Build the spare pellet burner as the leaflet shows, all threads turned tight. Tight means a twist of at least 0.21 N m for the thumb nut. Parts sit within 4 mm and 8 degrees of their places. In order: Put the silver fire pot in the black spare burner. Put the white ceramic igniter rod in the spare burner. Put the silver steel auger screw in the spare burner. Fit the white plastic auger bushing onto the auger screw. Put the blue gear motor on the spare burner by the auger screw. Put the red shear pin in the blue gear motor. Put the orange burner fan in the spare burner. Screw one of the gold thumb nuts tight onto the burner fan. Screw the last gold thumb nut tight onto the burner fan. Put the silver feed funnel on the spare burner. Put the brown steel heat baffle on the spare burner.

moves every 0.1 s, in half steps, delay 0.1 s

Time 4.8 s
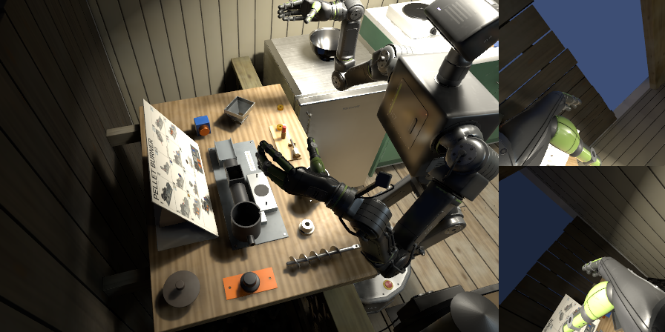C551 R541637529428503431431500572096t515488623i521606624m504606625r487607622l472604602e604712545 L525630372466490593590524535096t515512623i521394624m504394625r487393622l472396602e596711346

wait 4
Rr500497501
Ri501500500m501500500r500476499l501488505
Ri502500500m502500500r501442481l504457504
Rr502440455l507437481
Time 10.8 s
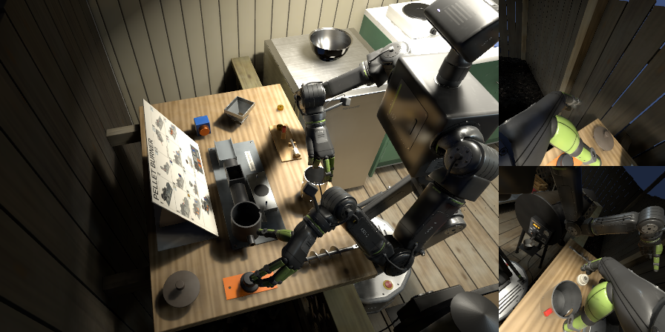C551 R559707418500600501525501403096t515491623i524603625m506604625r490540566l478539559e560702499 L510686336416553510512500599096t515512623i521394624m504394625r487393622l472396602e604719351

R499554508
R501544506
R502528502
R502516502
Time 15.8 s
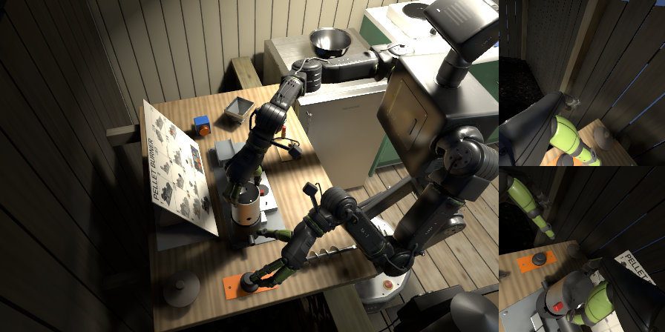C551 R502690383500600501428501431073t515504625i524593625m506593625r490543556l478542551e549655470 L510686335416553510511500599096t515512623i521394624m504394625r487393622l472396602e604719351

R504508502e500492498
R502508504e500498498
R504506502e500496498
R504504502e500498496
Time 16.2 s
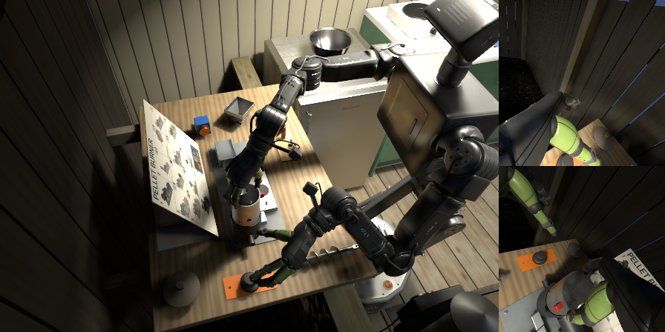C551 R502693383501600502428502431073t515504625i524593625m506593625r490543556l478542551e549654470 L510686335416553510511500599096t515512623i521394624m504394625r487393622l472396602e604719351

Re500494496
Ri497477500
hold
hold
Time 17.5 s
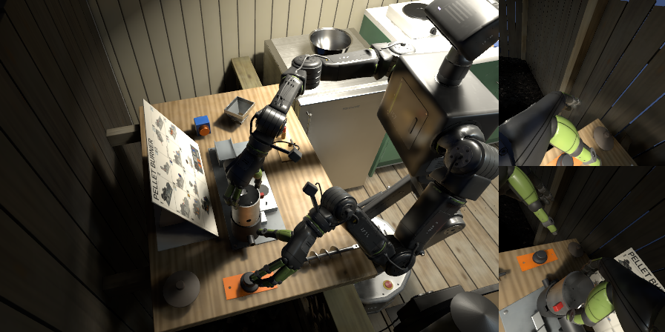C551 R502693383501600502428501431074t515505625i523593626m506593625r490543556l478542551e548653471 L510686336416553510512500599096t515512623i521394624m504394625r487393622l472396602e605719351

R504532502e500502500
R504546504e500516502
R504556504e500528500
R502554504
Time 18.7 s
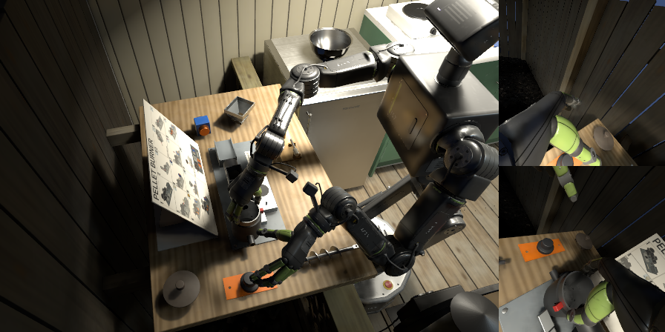C551 R502715383500600502428501431074t515505625i523593626m506593625r490543556l478542551e549662471 L510686336416553510512500599096t515512623i521394624m504394625r487393622l472396602e605719351

hold
hold
Rt502541492i499477499
hold
hold
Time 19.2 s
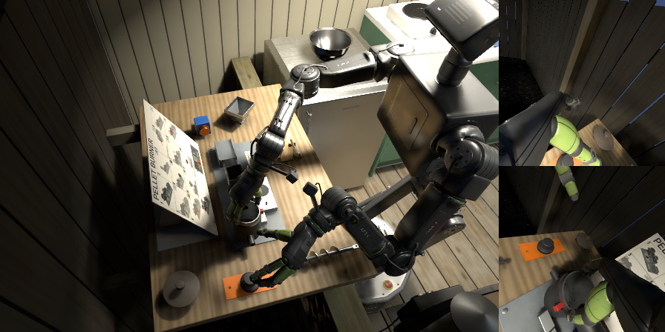C551 R502715383500600502428501431073t515504625i524593625m506593625r490543556l478542551e549662471 L510686335416553510512500599096t515512623i521394624m504394625r487393622l472396602e605719351

Li499500500m500507500r500502500
Li497500500m500533494r500520501l501508504
Li495500500m501556473r501552487l503537506
Li495500500m502551457r502563457l507561486
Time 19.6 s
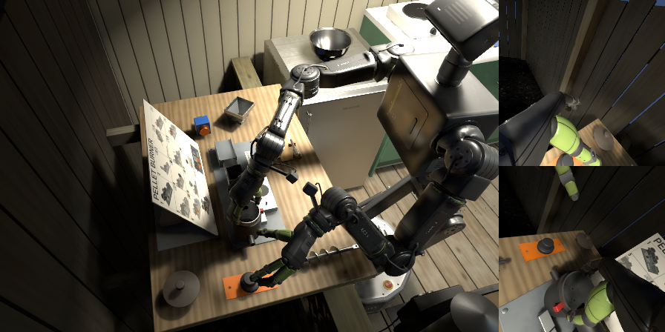C551 R502715383500600502428501431073t515504624i524593625m506593625r490543556l478542551e549662471 L510686335416553510512500599092t515512623i519394624m504416623r487406623l472400605e605719351

Lm502528460r502543447l506554460
Lm501508478r502515460l505528455
Lm501503491r501501486l501504473
Lm500501494r500500498l500500491
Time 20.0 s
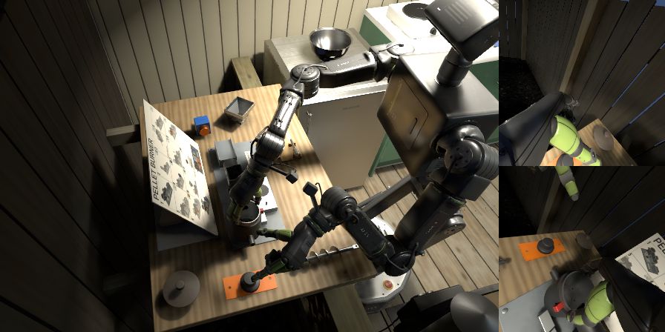C551 R502715383500600502428501431073t515504624i524593625m506593625r490543556l478542551e548662471 L510686336416553510512500599072t515512623i515395624m506456579r490460569l479462567e605719351

Lm500500496r500500498
Ll500500498
hold
Lr500500499l500500498
Ll500500498
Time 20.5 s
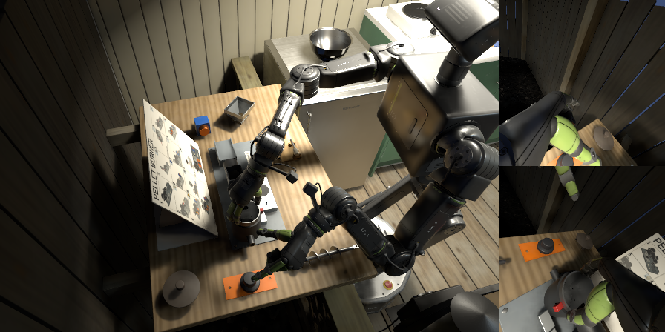C551 R502715383500600502428501431074t515504624i524593625m506593625r490543556l478542551e548662471 L510686335416553510512500599072t515512623i515395624m506456574r490460566l478461560e605719351

hold
Lr500499499
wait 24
Rt504542492
R502498502t502530497i498484501m500484499 Lt500494502i500512502
Rt500509500i500495500m500495500 Lt500488502i500517502
Rt500499500i500501500m500501500 Lt500489501i500516501
Rt500497500i500503500m500503500 Lt500489500i500511500
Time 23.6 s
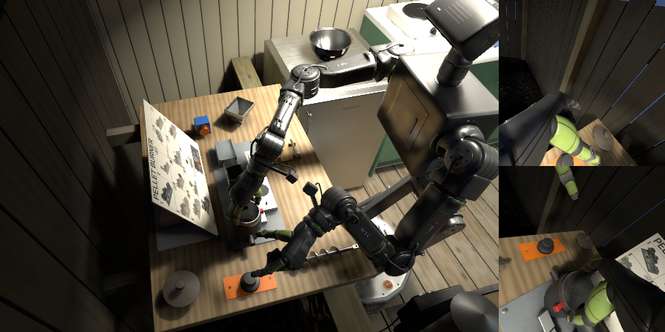C551 R502715383500600502428501431077t515502624i524594625m506594625r490543556l478542551e549662471 L510686335416553510512500599052t515501625i515412626m506456574r490460566l478461560e605719351

Rt500494500i500505500m500505500 Lt500491499i500511500
Rt500482497i500510500m500514500r500500503l500499501 Lt500490500i500512500
Rt500485498i500507500m500511500r500499504l501498505 Lt500489500i500511500
Rt500492499i499505500m500506500r500498507l500498504 Lt500489500i500505500
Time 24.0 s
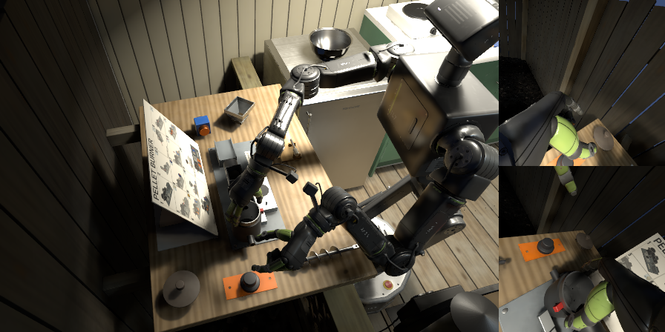C551 R502715383500600502428501431096t515487623i524604625m506606626r490543558l478541552e549662471 L510686336416553510512500599035t515490625i515424626m506456574r490460566l478461560e605719351

Ri499502499r500499504l500498506 Lt500490500i500505500
Rr500500503l500499504 Lt500491500
Ri500502499r500500502l501500504 Lt500498500i500507499m500500499
Rt500501500r500500502l501500502 Lt501485497i502519495m500500497r500500498l501499498
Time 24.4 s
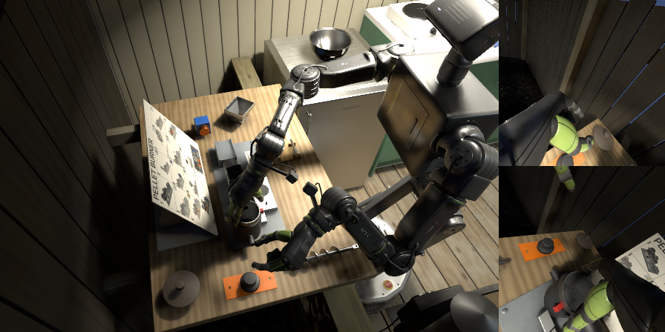C551 R502715383500600502428501431096t515487623i523602626m506606626r490541564l479539559e549662471 L510686336416553510512500599021t515480625i515431625m506456574r490460566l478461560e605719351

Lt500496499i500505499m500501500r500501500l501500500
Rr500499501 Lt501487497i501509498m500500499r500500498l500499498
Rr500499501 Lt499505501i498489502m500500502r500500501l500500501
Li499491502
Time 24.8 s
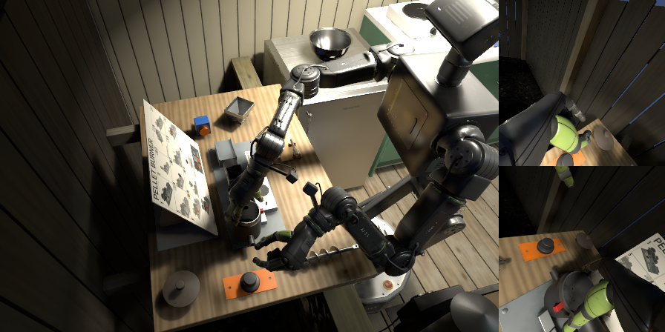C551 R502715383500600502428501431096t515488623i523601626m506606626r490541565l479539559e549662471 L510686336416553510512500599011t516472623i516436624m506457573r490460565l479461559e605719351

Rr500499501
R502492504
R502484504
R503474506
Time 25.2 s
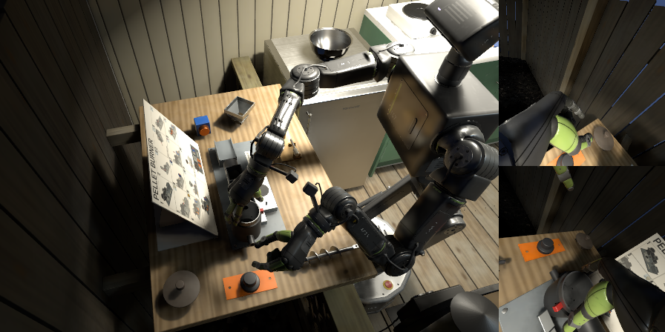C551 R502713384500600501428501431096t515488623i523601626m506606626r490540566l479539559e548662472 L510686336416553510512500599019t515477624i515430626m506457574r490460566l479461560e605719351

R503468512496504500500 L503498506
R499466530488510497500 L507500515498504498500
R495470552480514494500 L511504529496508496500
R490478577473522489500e490506598 L517510552495516493500
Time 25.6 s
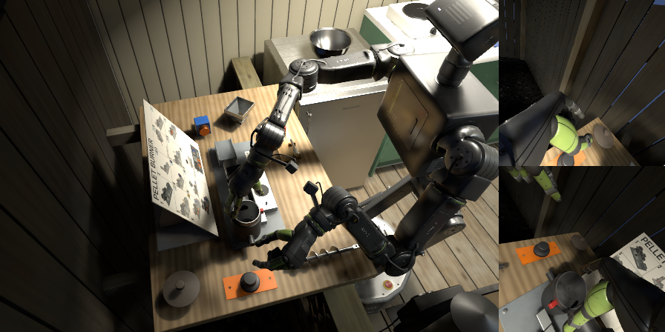C551 R501707389502600494424498435096t515488623i523601626m506606626r490540566l479539559e547660480 L511687338417554511514501599019t515478624i515430626m506457574r490460566l479461560e605719351

R488488597465528487500 L523516573493524491500
R488492607461532486500 L531518589489528491500
R487494609459534486500 L534522600489532489500e522512504
R487494609459534486500 L534524600489534487500e518510504
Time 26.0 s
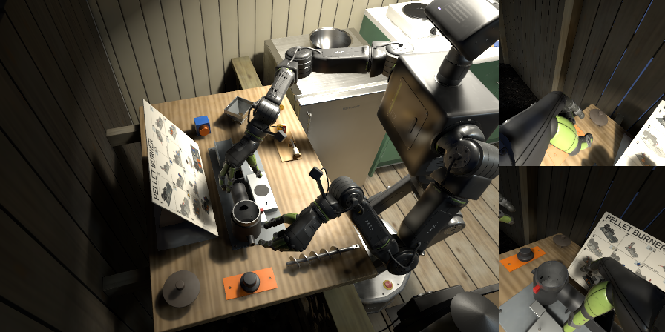C551 R498705412507592462409490460096t515488623i523601626m506606626r490540566l479539559e548666508 L517692359426562525537506593019t515478624i515430626m506457574r490460566l479461560e610722353

R487496609459534486500 L534526600489534487500e511508507
R489496607459532486500 L534526602489534487500e505508511
R489496607459532486500 L532524602489534487500e499506514
R489494607459534486500 L532524602489534487500e494504518
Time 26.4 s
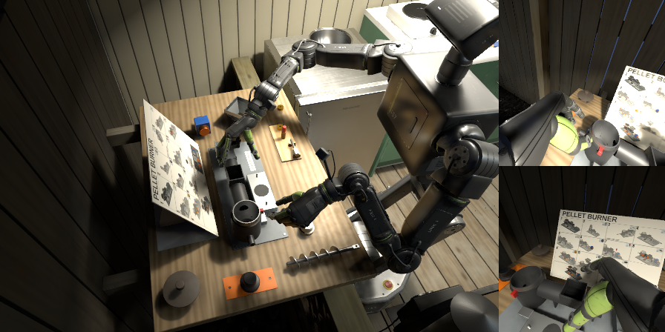C551 R495704432504578438402491483096t515488623i523601626m506606626r490540566l479539559e559673531 L524698379438571535557509582019t515478624i515430626m506457574r490460566l479461560e612724355

R490496604459534486500 L534522604489534487500e490504521
R491496592463530488500 L534520604489534487500e484502525
R493498576469524491500 L532518602489534487500
R495496552478516494500 L532516602489534487500
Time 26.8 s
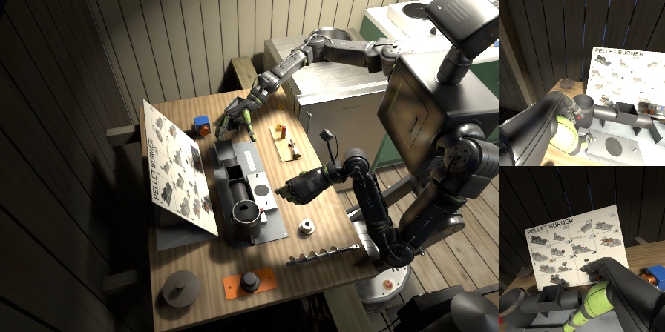C551 R492703453493557418400500508096t515488623i523601626m506606626r490540566l479539559e571677545 L532703405458580542578508562019t515478624i515430626m506457574r490460566l479461560e609724360

R497498530488510495500 L532516602489534487500e464488521
R501498512494504497500 L534516602489536487500e455478510
L534518602489536487500e445468505
L534518604491534487500e435458506
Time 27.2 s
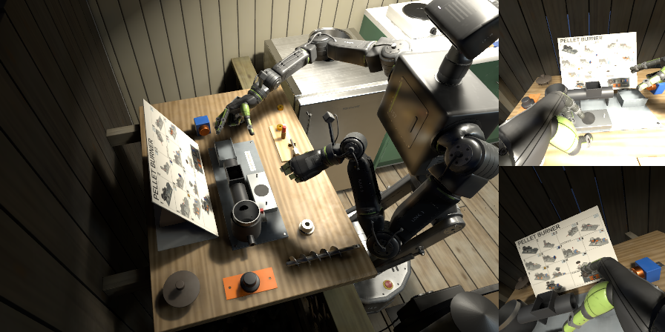C551 R491703455492553416401502511096t515488623i523602626m506606626r490540566l479539559e573678548 L539708427477587543592505539019t515478624i515430626m506457574r490460566l479461560e599720364

L534520604491532489500e433452510
L534526602493526489500e442458522
L533532598495518491500e464478543
L530534585496512496500e487500553
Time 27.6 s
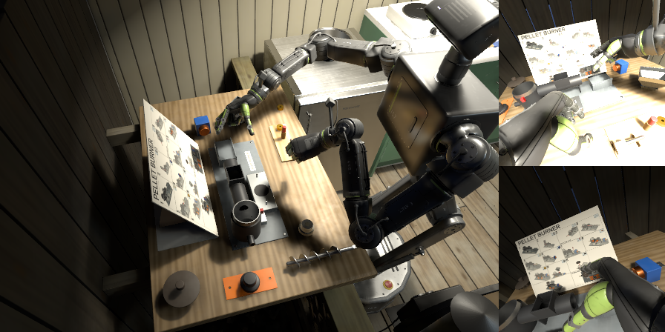C551 R491703455492553416401502511096t515488623i523602626m506606626r490540566l479539559e573677548 L545714447489590541597501525019t515478624i515430626m506457574r490460566l479461560e588713369

L527532569e501510548
L522524546
L513514527
L505506511
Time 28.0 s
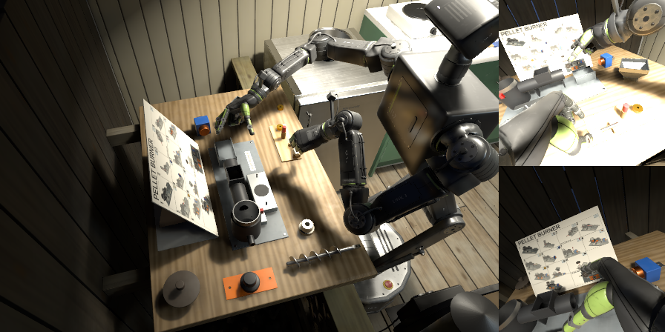C551 R491703455492553416401502511096t515488623i523602626m506606626r490540566l479539559e573678548 L549719458490591541598500522019t515478624i515430626m506457574r490460566l479461560e588715377

hold
hold
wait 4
R502498496 L502498496
R503500494 L503498494
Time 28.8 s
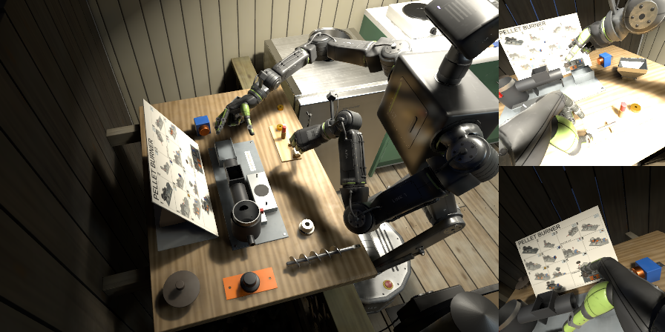C551 R491703455492553416401502511096t515488623i523602626m506606626r490540566l479539559e573678548 L549720458490591541598500522019t515478624i515430626m506457574r490460566l479461560e588715377

R503500494
hold
hold
hold
Le517514512
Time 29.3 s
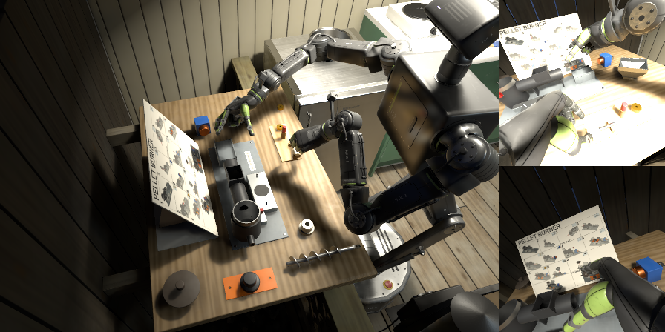C551 R491703455492553416401502511096t515488623i523602626m506606626r490540566l479539559e573678547 L549720458490591541598500522019t515478624i515430626m506457574r490460566l479461560e588715377

Le537534528
L502500498e550542539
Le556540544
L502498496e558534546
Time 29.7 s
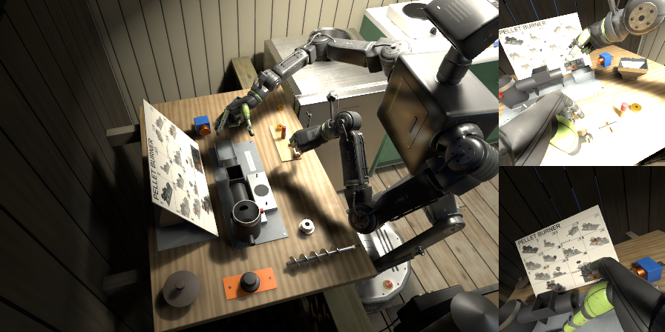C551 R491703455492553416401502511096t515488623i523602625m506606626r490540566l479539559e573678547 L549720458491591541598500522019t515478624i515430626m506457574r490460566l479461560e598722385

Le558528548
Le542518538
L500498498
hold
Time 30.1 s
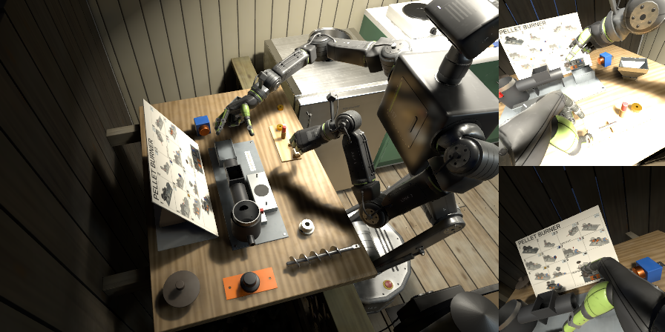C551 R491703455492553416401502511096t515488623i523602625m506606626r490540566l479539559e573678547 L549720458491591541598500522019t515478624i515430626m506457574r490460566l479461560e607727392

hold
hold
L502508502
L501522508e495500487
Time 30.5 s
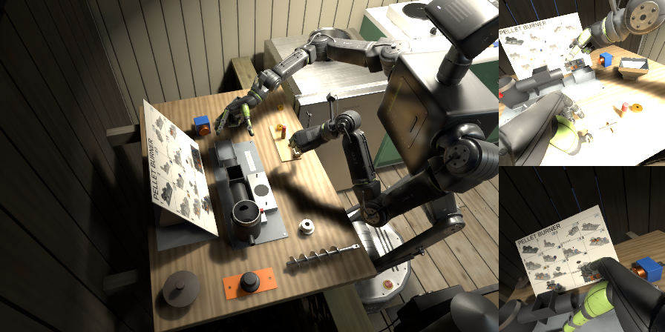C551 R491703455492553416401502511096t515488623i523602625m506606626r490540566l479539559e573678547 L549720458491591541598500522019t515478624i515430626m506457574r490460566l479461560e607727392

L499542514498500500500e485494472
L494554518e475490465
L496552516e477490470
L499544512e482492478
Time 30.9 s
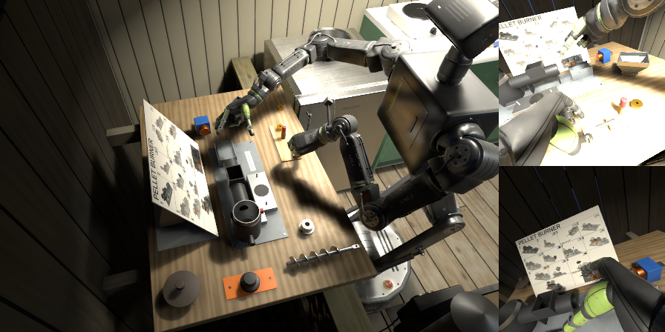C551 R491703455492553416401502511096t515488623i523602625m506606626r490540566l479539559e573678547 L547731462491591540598500522019t515478624i515430626m506457574r490460566l479461560e603725385

L501528508500500500500e491494489
L501516506
L502506502
hold
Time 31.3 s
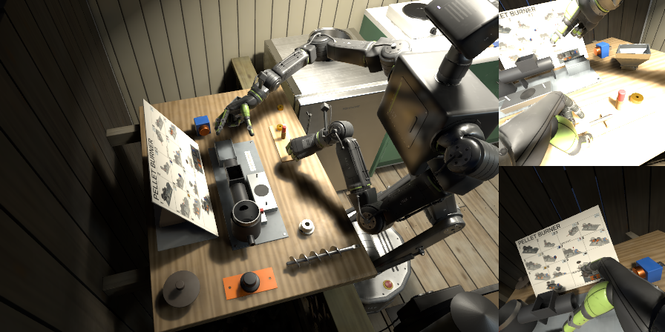C551 R491703455492553416401502511096t515488623i523602625m506606626r490540566l479539559e573678547 L547736463491591540598500522019t515478624i515430626m506457574r490460566l479461560e602725384

hold
Lt501495500i500505500
hold
Lt500496500i500506500
Lt500497500i500506500
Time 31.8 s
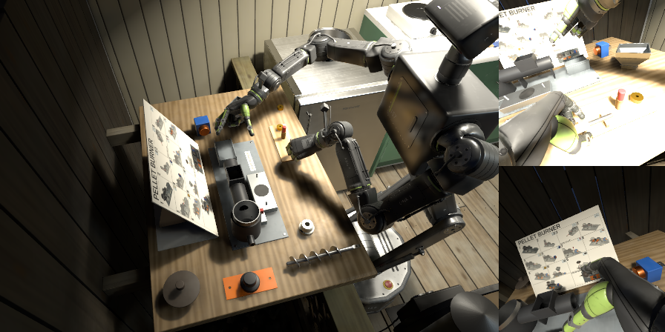C551 R491703455492553416401502511096t515488623i523602625m506606626r490540566l479539559e573678547 L547736463491591540598500522013t515473624i515434626m506457574r490460566l479461560e602725384

Lt499497500i500506500
Lt500497500i501506500
Lt500496500i501506500
Lt500499500i500503500
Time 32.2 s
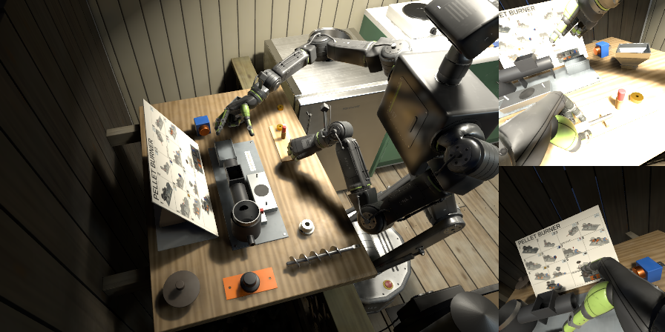C551 R491703455492553416401502511096t515488623i523603625m506606626r490540566l479539559e573678547 L547736463491591540598500522007t515471624i516440626m506457574r490460566l479461560e602725384

Lt501495499i501507498m500500499l500500499
Lt501488497i502513495m500500497r500500497l500500497
Lt502483495i503517493l501500497
L502492498m500500497r500500497
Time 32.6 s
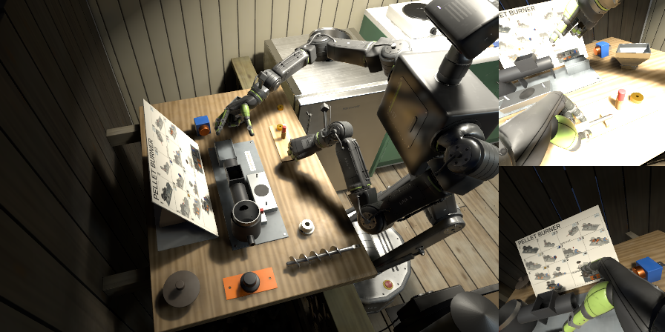C551 R491703455492553416401502511096t515488623i523603625m506606626r490540566l479539559e573678547 L547736463491591540598500522006t515470624i516442626m506456573r490460564l479461558e602725384

L502486498t502481494i503517494m500500497r500500497l501499498
L503472494m500500497l500500498e476486498
L501462490m500500497r500500497l500500498e463478488
L498456480m500500497r500500497l500500498e467480487
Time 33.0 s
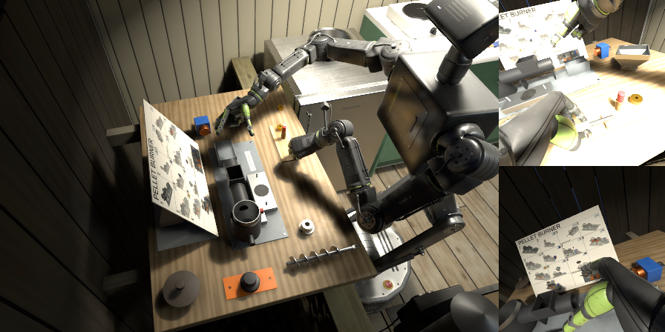C551 R491703455492553416401502511096t515488623i523603625m506606626r490540566l479539559e573678547 L547732463491591540598500522005t515469624i517442626m506456569r490460561l479460555e598722383

L497458472e479486486
R502496496 L499466470i501517493m500500497r500499497l500499498
L500478476
L501488486m500500497l500499498
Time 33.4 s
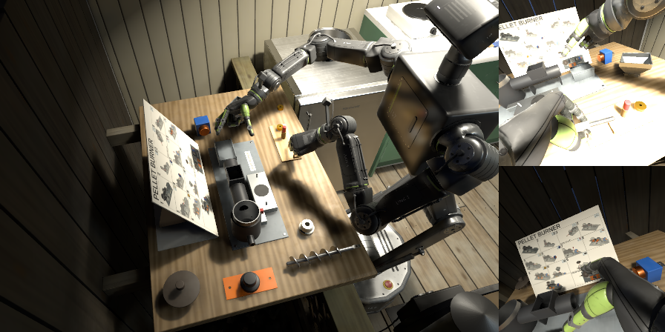C551 R491703455492553416401502511096t515488623i523603625m506606626r490540566l479539559e573678547 L546724457491591540598500522005t514469624i516442626m506456566r490459558l479460553e595720380

Lt503483494m500499498r499499499
hold
hold
Lt503482495r500498499l500499499e483488490
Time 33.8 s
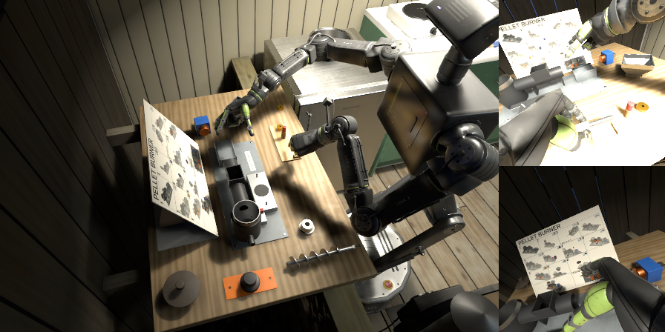C551 R491703455492553416401502511096t515488623i523603625m506606626r490540566l479539559e573678547 L546724456491591540598500522006t515470624i516443626m506455563r490458557l478459551e595720379

L502496500e460468474
Le445450465
L502498498500500498500e441442464
Le443438466
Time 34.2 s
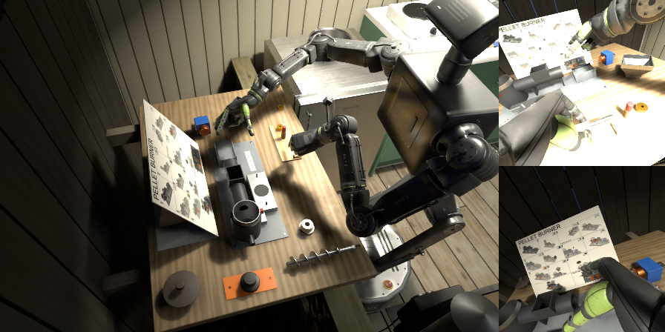C551 R491703455492553416401502511096t515488623i523603625m506606626r490540566l479539559e573678547 L546723457490591540597501522006t515470624i516443626m506455563r490457556l478458550e585711373

L504498500e447432471
Le450428477
L504498498e454426479
L504498498500502498500e457424484
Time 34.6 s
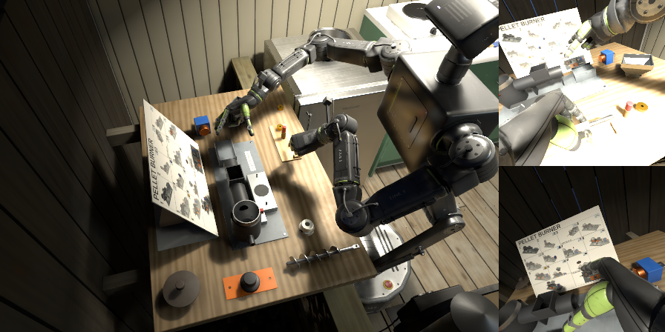C551 R491703455492553416401502511096t515488623i523603625m506606626r490540566l479539559e573678547 L546724457490591540597500523006t515470624i516443626m506455563r490457556l478458550e575696368

Le459418490
L502498498e462416496
L504498498e468414503
L504498498e475420510
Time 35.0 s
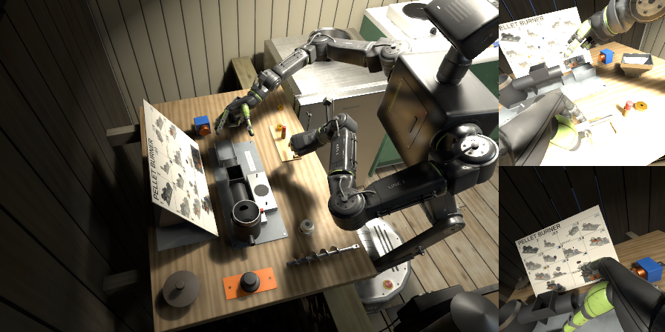C551 R491703455492553416401502511096t515488623i523604625m506606626r490540566l479539559e573678547 L546724456491591540597500522006t515470624i516443626m506455563r490457556l478458550e567679366

Le485448507
hold
hold
hold
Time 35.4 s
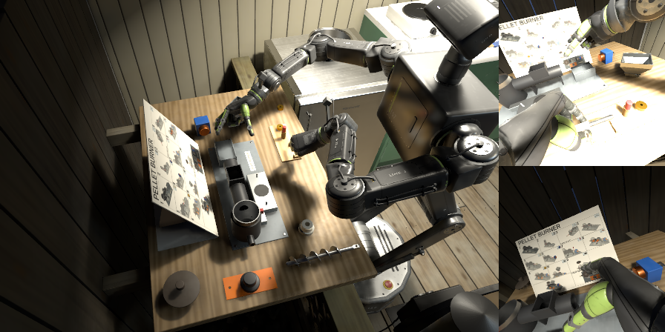C551 R491703455492553416401502511096t515488623i523604625m506606626r490540566l479539559e573678547 L546724457491591540598500522006t515470624i516443626m506455563r490457556l478458550e565672367

hold
L505498486
L507498471
L511498447e511494449
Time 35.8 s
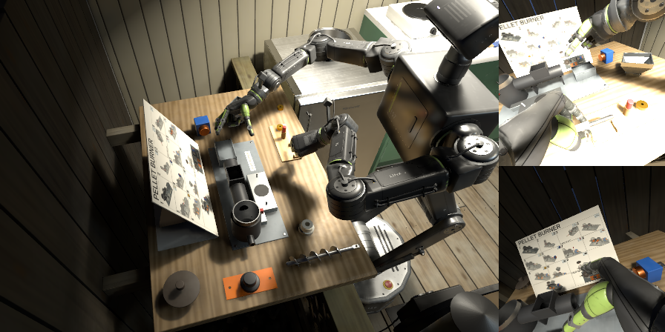C551 R491703455492553416401502511096t515488623i523604625m506606626r490540566l479539559e573678547 L547724454491591540598500522006t515470624i516443626m506455563r490457556l478458550e566672364

L514498423e519486428
L512498403500498500500e531486405
L509498392e545484392
L505498386e559482387
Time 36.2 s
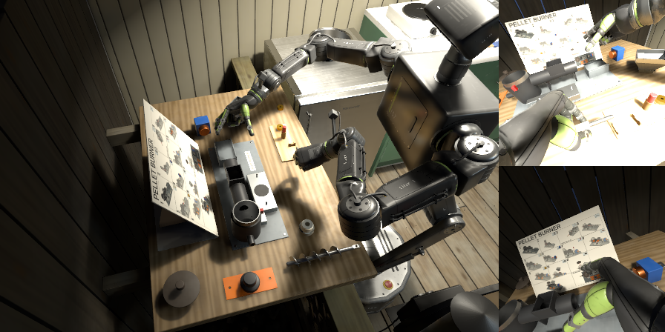C551 R491703454492553416401502511096t515488623i523604625m506606626r490540566l479539559e573678547 L549724435491591540597500523006t515470624i516443626m506455563r490457556l478458550e573669345

L503498386e573482387
L501498388500498500500e583478392
L497498389e592474400
L489498390e595468415
